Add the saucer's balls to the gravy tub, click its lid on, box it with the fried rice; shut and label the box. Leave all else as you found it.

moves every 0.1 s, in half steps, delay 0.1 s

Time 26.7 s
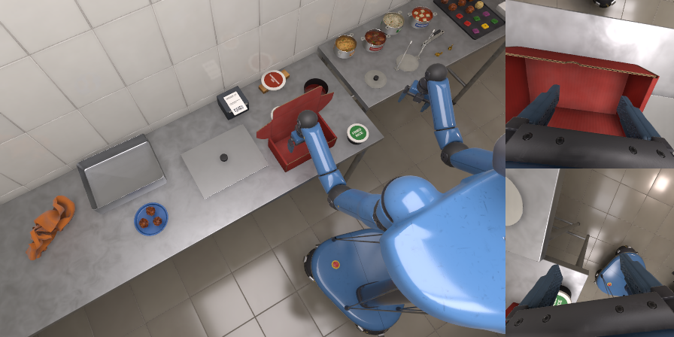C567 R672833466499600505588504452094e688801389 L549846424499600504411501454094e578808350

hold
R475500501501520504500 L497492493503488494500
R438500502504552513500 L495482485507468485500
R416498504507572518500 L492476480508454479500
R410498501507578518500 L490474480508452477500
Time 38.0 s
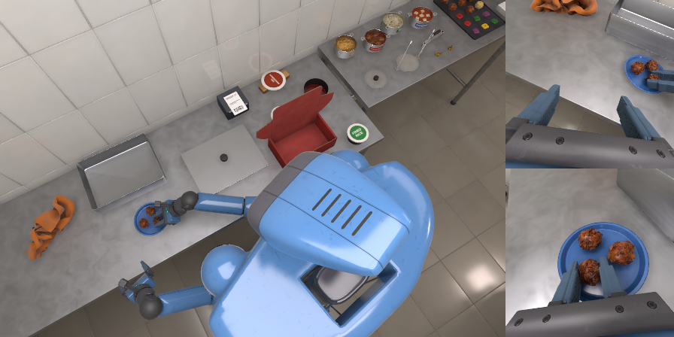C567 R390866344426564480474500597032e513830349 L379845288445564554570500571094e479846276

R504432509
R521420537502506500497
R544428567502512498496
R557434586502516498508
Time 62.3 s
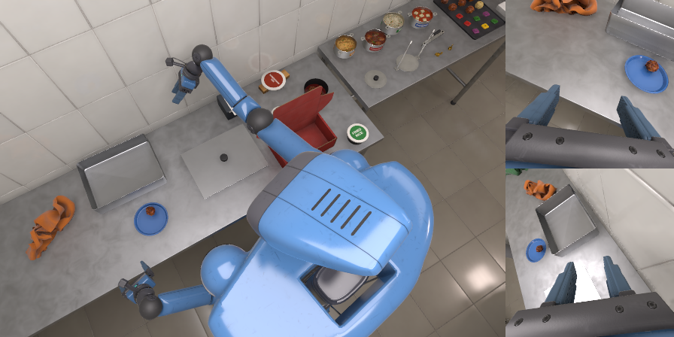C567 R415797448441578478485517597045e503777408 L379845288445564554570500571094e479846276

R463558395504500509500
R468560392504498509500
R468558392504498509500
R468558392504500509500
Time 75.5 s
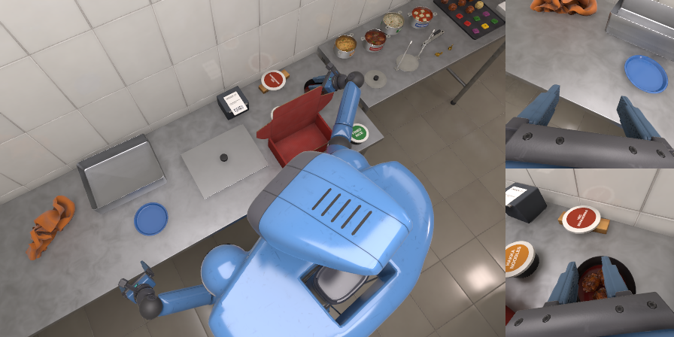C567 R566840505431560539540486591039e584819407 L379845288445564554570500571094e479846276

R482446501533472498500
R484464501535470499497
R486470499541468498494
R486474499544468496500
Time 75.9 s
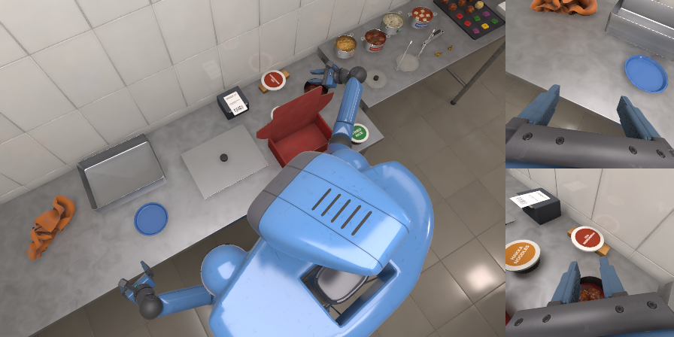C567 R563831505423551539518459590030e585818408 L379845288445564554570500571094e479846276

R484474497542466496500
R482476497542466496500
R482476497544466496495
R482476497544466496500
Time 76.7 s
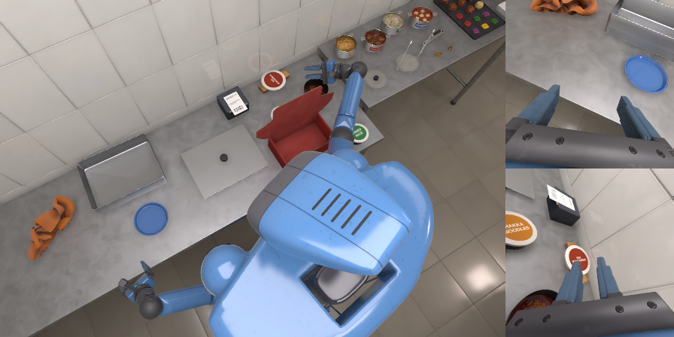C567 R557823504412538527483420557025e586812413 L379845288445564554570500571094e479846276

hold
B500499500
B499497502
B497493504
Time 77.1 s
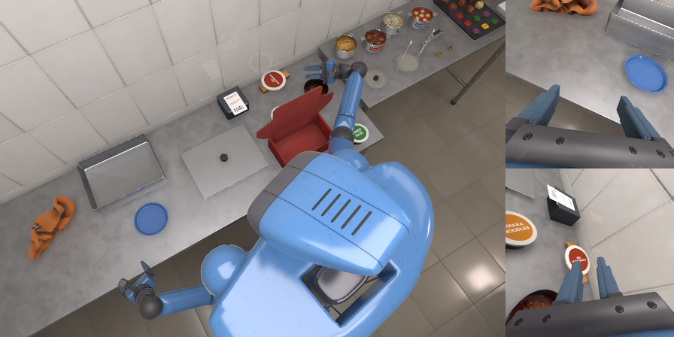C567 R556822505412538527483420557025e586812413 L380845288445564554570500571094e479846276

B494489508
B492485511
B490480514
B489476517
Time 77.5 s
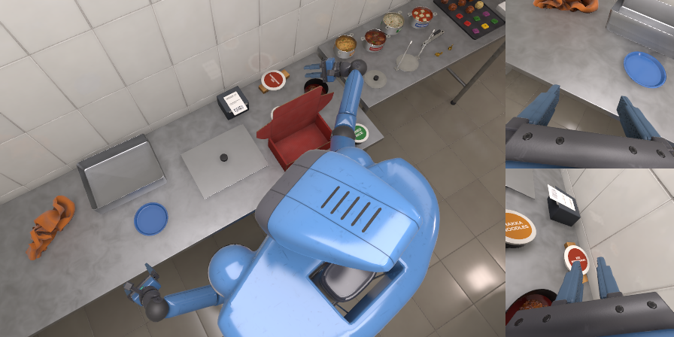C567 R557822507411538524481420557025e589812416 L387845285444564552568500574094e487846276

B487472520
B485469523
B484466525
B483463527
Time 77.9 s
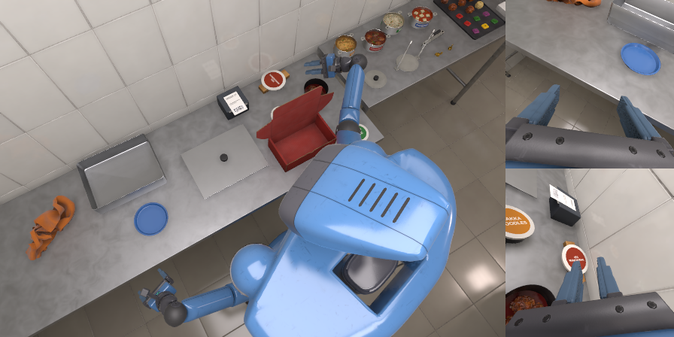C567 R557823511409538518477420555025e595812423 L402845278440564548562500578094e502846276

B481460528
B480458530
B480457531
B480455532
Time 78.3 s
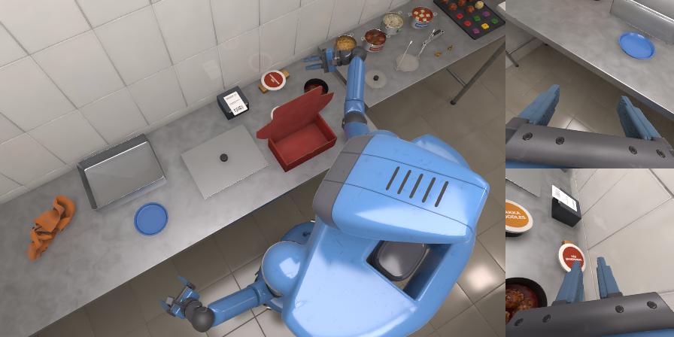C567 R557822518408538510473420553025e603812433 L424845271436564542555500583094e524846278

B479454533
B479454534
B479455533
B479455532
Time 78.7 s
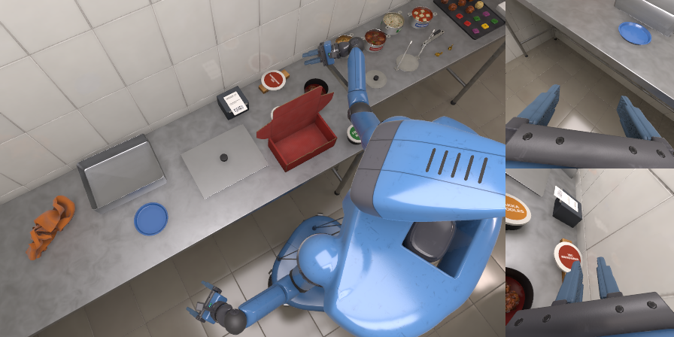C567 R555823525407538500467420550025e610812445 L449845266432564536546500589094e547846283

B479456532
B480457531
B481459529
B482461528
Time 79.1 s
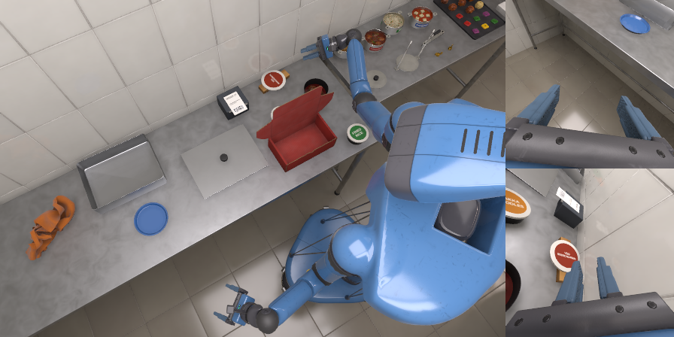C567 R554823531408538492463420547025e615812457 L472845264429564529538500593094e568846290

B483464526
B485468524
B486471521
B487474519
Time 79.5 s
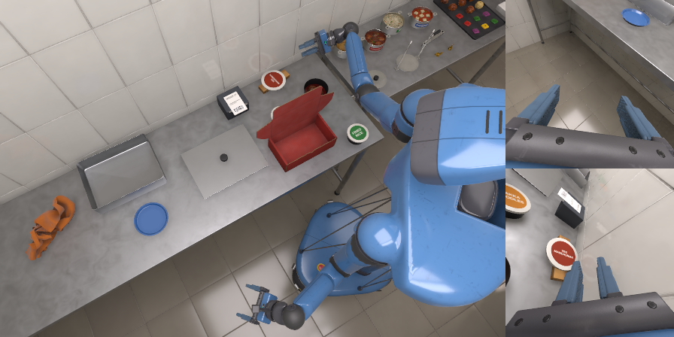C567 R552823536409538485459420544025e619812467 L491845263427564524531500595094e584846296

B489478516
B492483513
B494487510
B496491506
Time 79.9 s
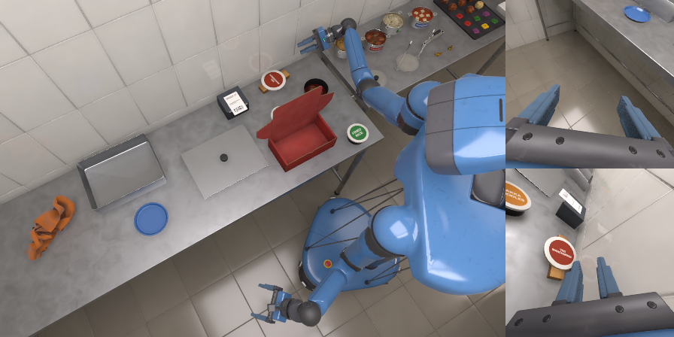C567 R551823538409538481458420542025e620812472 L501845263426564520527500596094e593846300

B498495503
hold
hold
hold
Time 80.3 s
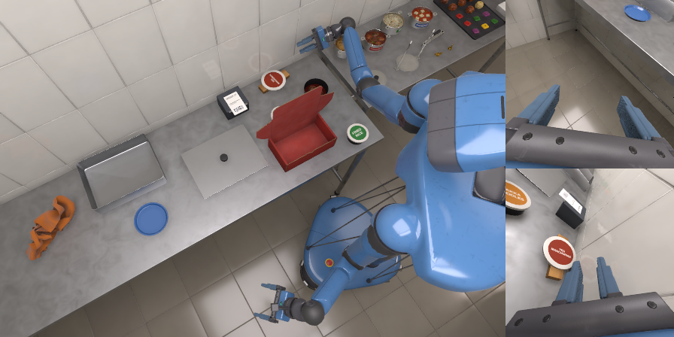C567 R550823539410538480457420542025e621812473 L502845263426564520526500597094e594846301

hold
hold
R500506498502498500500
R493534482515492505500
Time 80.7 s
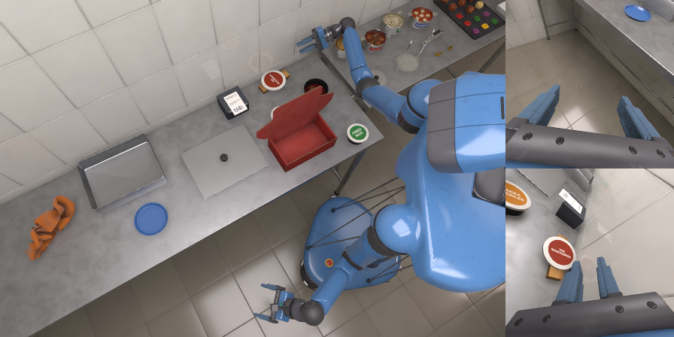C567 R550823539410538480457420541025e621812473 L502845263426564520526500597094e594846301

R486564467528486512500
R481580460532482514500
R483582460534482513500
R483580460534482513500
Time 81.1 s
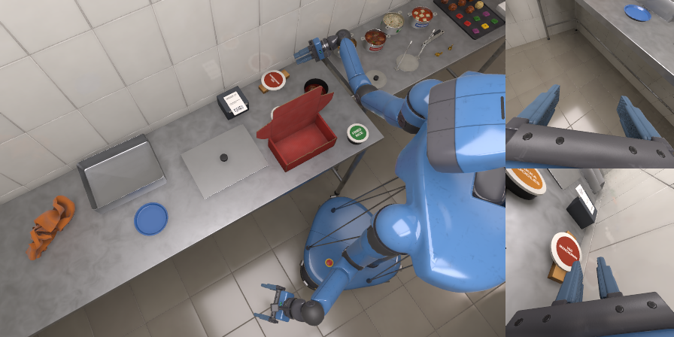C567 R547839531409535477461409516025e620819466 L502845263426564520526500597094e594846301

R485576462532482512500
R488564469527486509500
R490548478521490506500
R494524487511494504500
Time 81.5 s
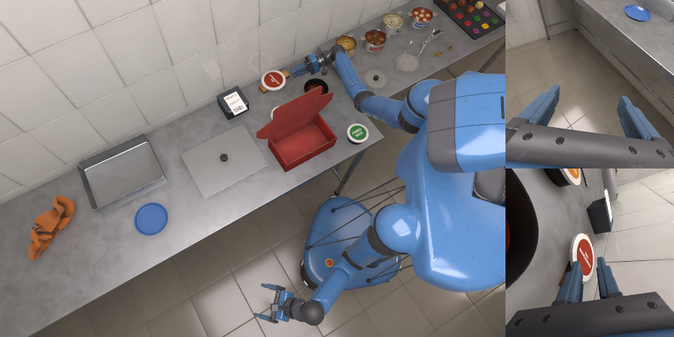C567 R544853524409533475468406493025e619822463 L502845263426564520526500597094e594846301

R499506496
hold
hold
R491518496
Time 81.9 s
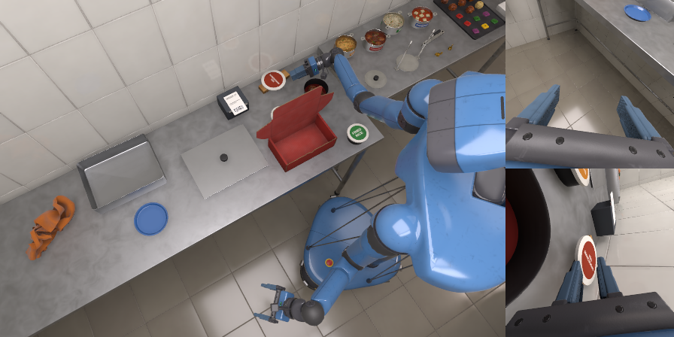C567 R544854523409532474469405491025e619822463 L502845263426564520526500597094e594846301

R481536492
R475540491
R477534494
R479522494500500498500
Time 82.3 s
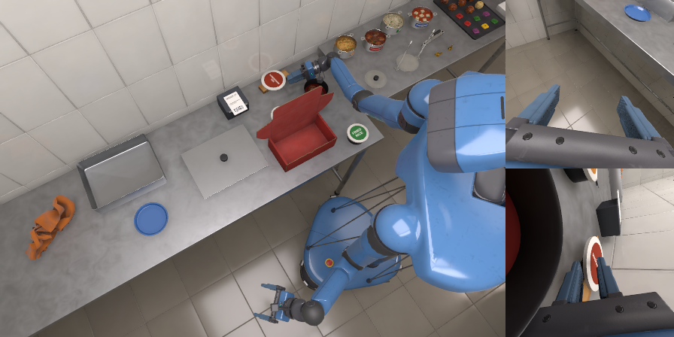C567 R539862522409532474469405491025e616820464 L502845263426564520526500597094e594846301

R479510494
R481504494
R481502494
R479502494
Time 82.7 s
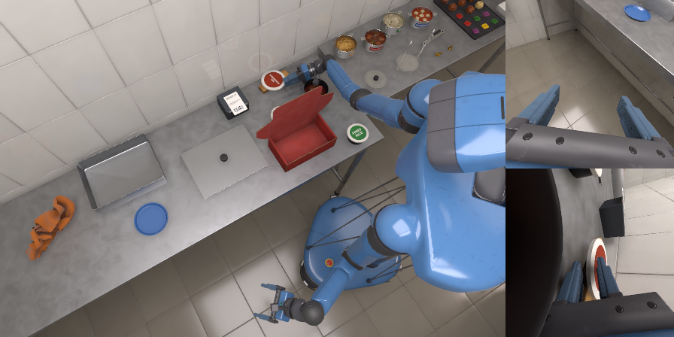C567 R534864520409533474468406491025e614819464 L502845263426564520526500597094e594846301

R481502494
R489500496
hold
hold
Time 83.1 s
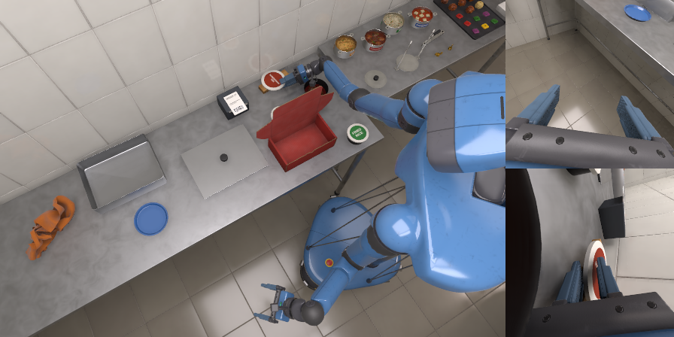C567 R531864520409533474468406491025e612819464 L502845263426564520526500597094e594846301

R500498500500500500497
R500500500
hold
hold
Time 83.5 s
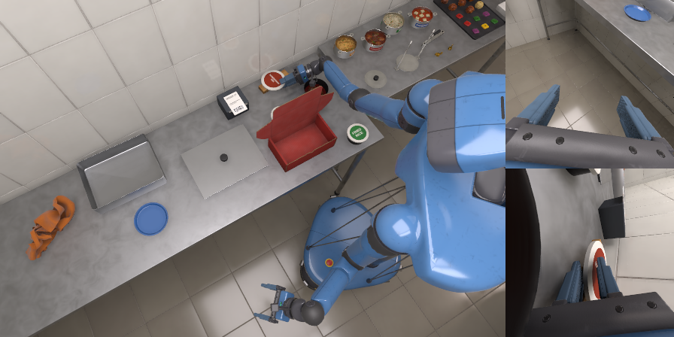C567 R531864520409533474468406491022e612819464 L502845263426564520526500597094e594846301

R500498500500500500497
hold
R502500500500500500497
hold
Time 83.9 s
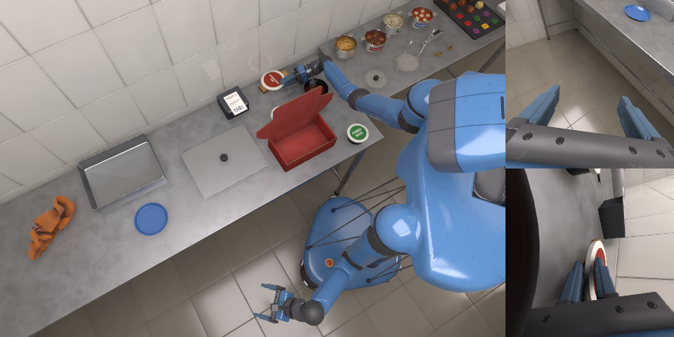C567 R532864520409533474468406491017e612819464 L502845263426564520526500597094e594846301

R500498500500500500497
hold
hold
R500502500
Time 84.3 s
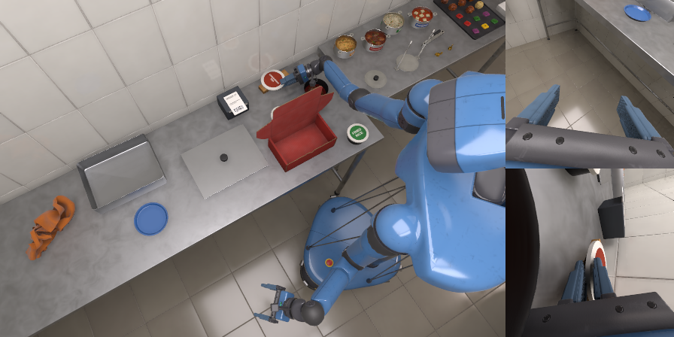C567 R532864520409533474468406491015e612819464 L502845263426564520526500597094e594846301

hold
hold
hold
hold
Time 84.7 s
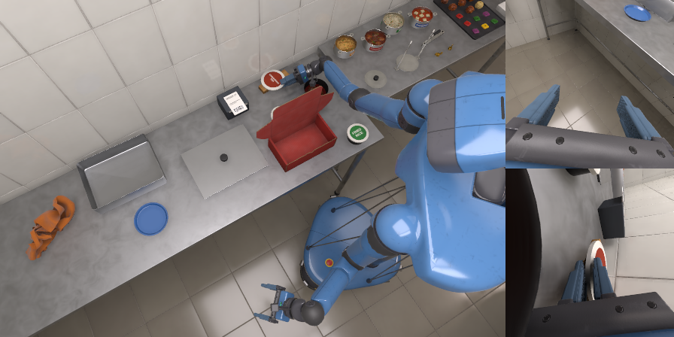C567 R532864520409533474469405491015e612819464 L502845263426564520526500597094e594846301

hold
R498502500
hold
hold
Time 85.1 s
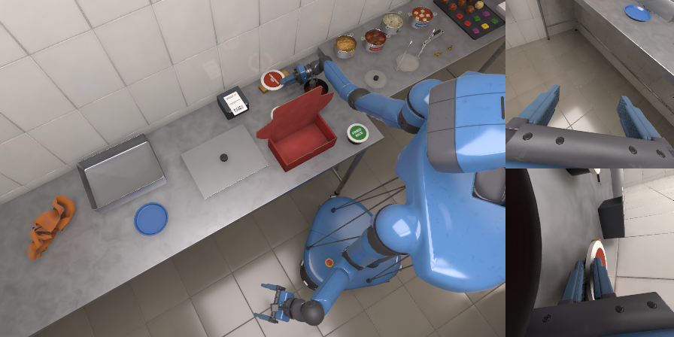C567 R531864520409533474469405491016e612818464 L502845263426564520526500597094e594846301

hold
R500484498
R500468498
R503464496502500500497
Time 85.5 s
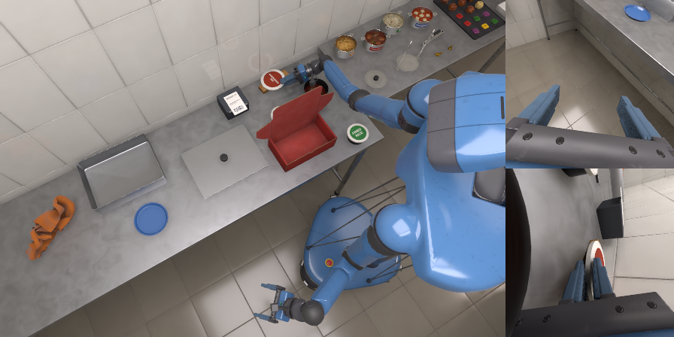C567 R531861519409533474468406491014e613821463 L502845263426564520526500597094e594846301

R503460494
R506456489
R509448485500500500497
R509452483
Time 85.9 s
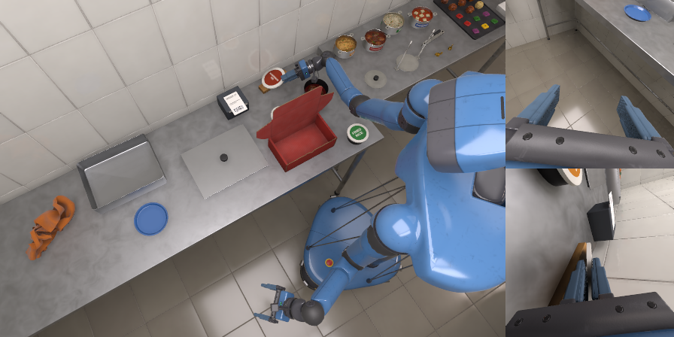C567 R533851517409533475468406491009e615825458 L502845263426564520526500597094e594846301

R509458483498498500497
R506474489
R503492496500500502500
hold
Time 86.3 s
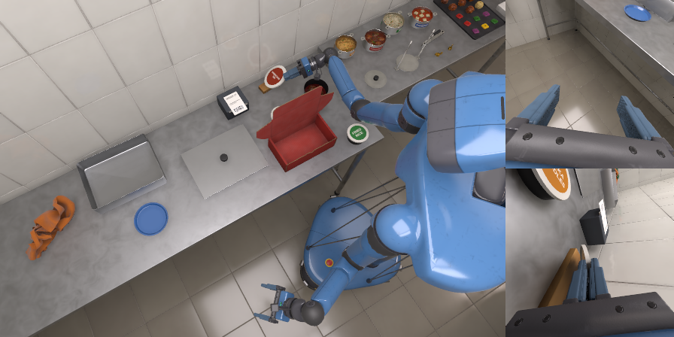C567 R534845515409533474468406491007e616827456 L502845263426564520526500597094e594846301

hold
R500498500
R500492500e500492502 L500494500e500494500
R500482500e500482502 L500482500e500482500
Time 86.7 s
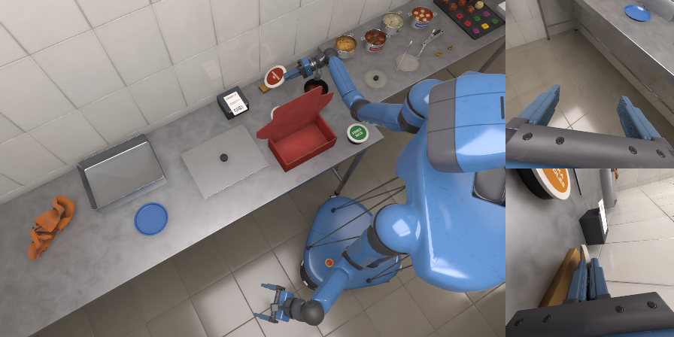C567 R534845515409533474469406491007e616827456 L502845263426564520526500597094e594846301

R500470500e500470502 L500470500e500470500
R500460500e500462500 L500460500e500462500
R500450500e500458500 L500452498e496458497
R500450500e500458500 L502450498e496458497
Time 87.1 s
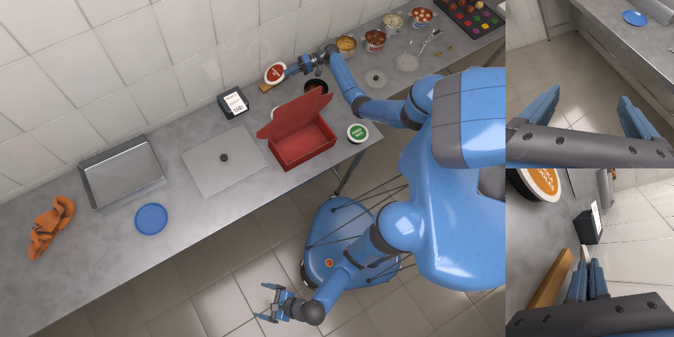C567 R534836515409533474469405491007e616819456 L502836263426564520526500597094e594838301

R500452500e500458500 L502452500e498458498
R500456500e500458500 L500456500e500458500
R500458500e500458500 L500458500e500458500
R500460500e500460500 L500460500e500458500
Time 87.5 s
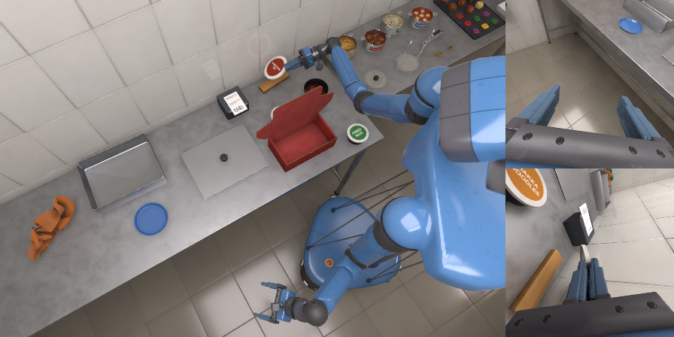C567 R534826515409533474469406491007e616810456 L502826263426564520526500597094e594829300

R500462498e500460500 L500462500e502460500
R500460498e500460500 L500462500e502460500
R500460500e500460500 L500460500e500460500
R500460500e500460500 L500460500e500460500
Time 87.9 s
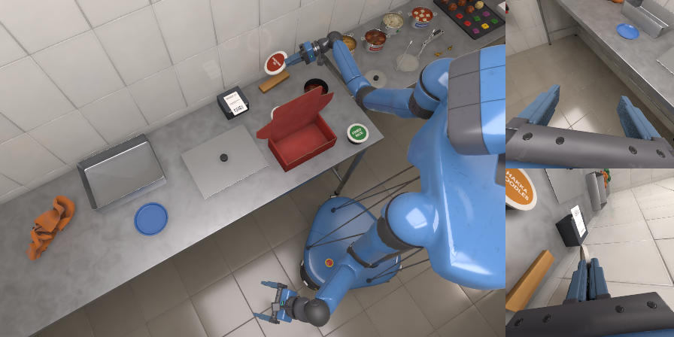C567 R534817515409533474469406491007e616801456 L502817263426564520526500597094e594820301

R500458500e500460500 L500458500e500460500
R500458500e500460500 L500458500e500460500
R502460500e500460500 L500460500e500460500
R502462500e500460500 L500462500e502460500
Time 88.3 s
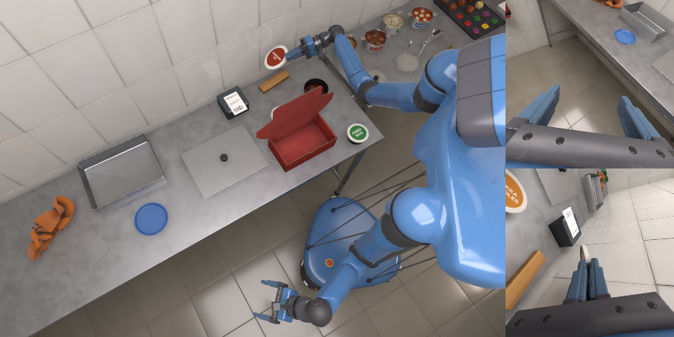C567 R534808515409533474469406491007e616792456 L502808263426564520526500597094e594811300

R500464500e500460500 L500464500e502460502
R500470500e500460500 L500472500e505460505
R500482500e500470500 L502482500e505472505
hold
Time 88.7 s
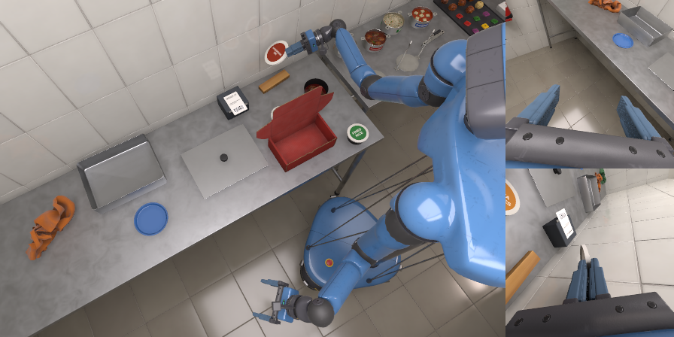C567 R534802515409533474469405491007e616784456 L502802264426564520526500597094e594803301

R500498500
hold
hold
hold
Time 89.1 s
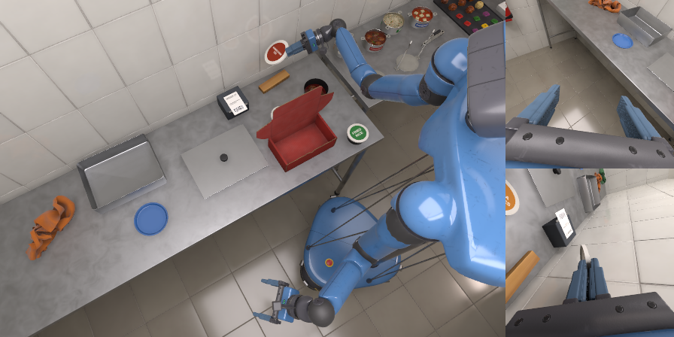C567 R534802515409533474469406491007e616784456 L502802264426564520526500597094e594803301

R540514483500508502500
R577532468501516506500
R593542461500520508500
R591544462500520510500
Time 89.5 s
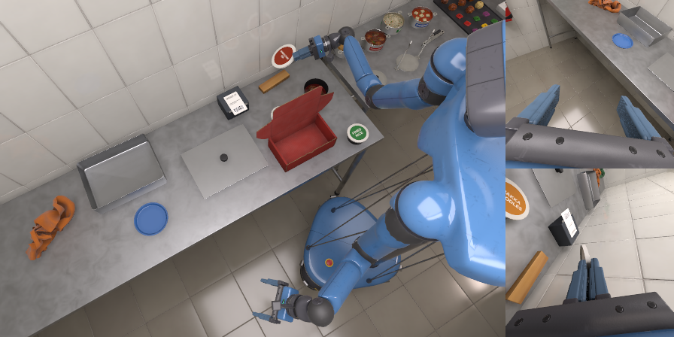C567 R547808510406530483471405494007e625793443 L502802264426564520526500597094e594803301

R582554465500526512500
R573566469497532514500 L498500500
R562576473497538516500
R555582478499542516500
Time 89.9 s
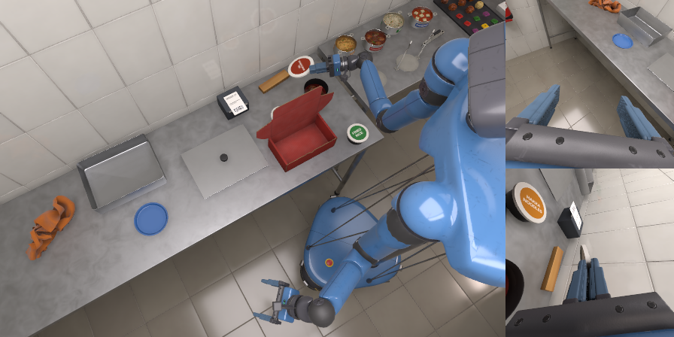C567 R564822503402520506480402501007e633801421 L502802263426564520526500597094e594803301

R553584478499542516500
R553584480499540516500
R544572482499536514500
R533554488500528510500
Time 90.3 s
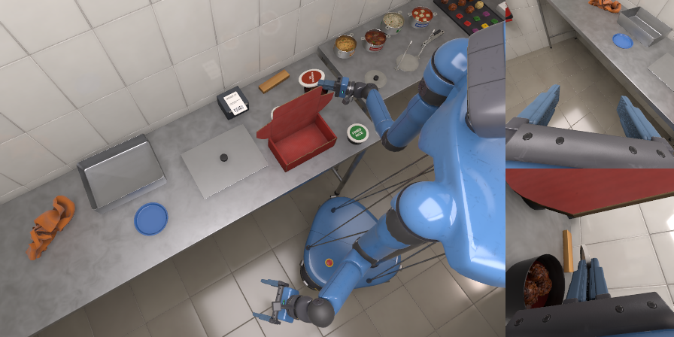C567 R575840498407508535493400505007e636803405 L502802263426564520526500597094e594803301

R518530493499516506500
R507510497
hold
hold
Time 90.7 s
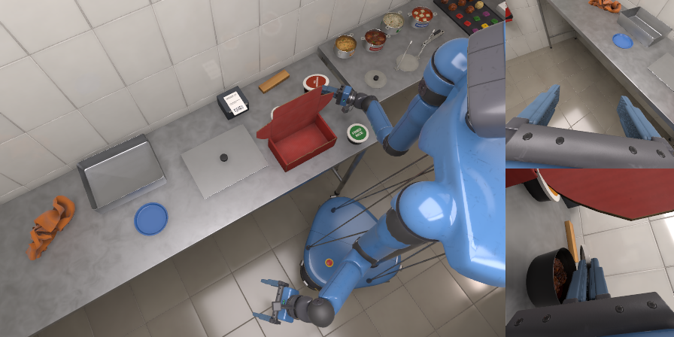C567 R577844497409506542496400506007e636803402 L502802263426564520526500597094e594803301

hold
hold
hold
R500496502
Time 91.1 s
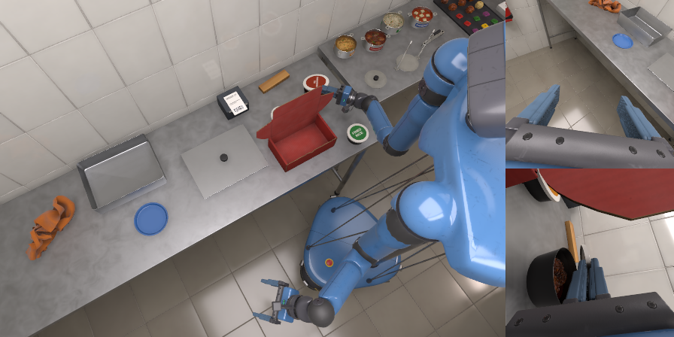C567 R577844497409506541496400506007e636803402 L502802263426564520526500597094e594803301

hold
R500498500
hold
hold
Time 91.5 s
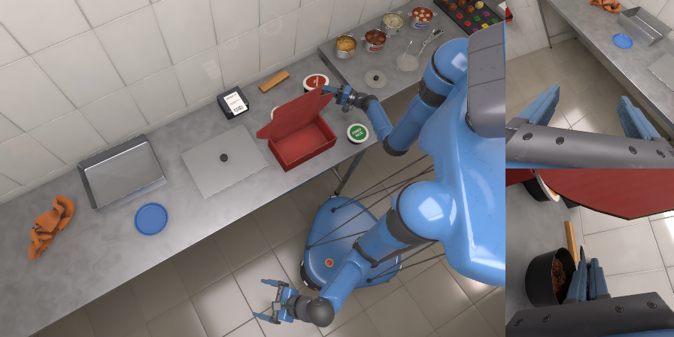C567 R577843498409506541496400506007e636803402 L502802263426564520526500597094e594803301

R501510494
R502520490
R502522492
R501520496
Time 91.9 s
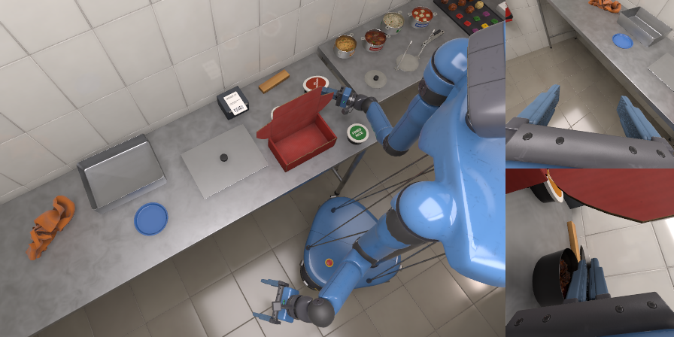C567 R577847496409506541496400506007e636803403 L502802263426564520526500597094e594803301

R503520496
R503518496
R503516496
R503514494
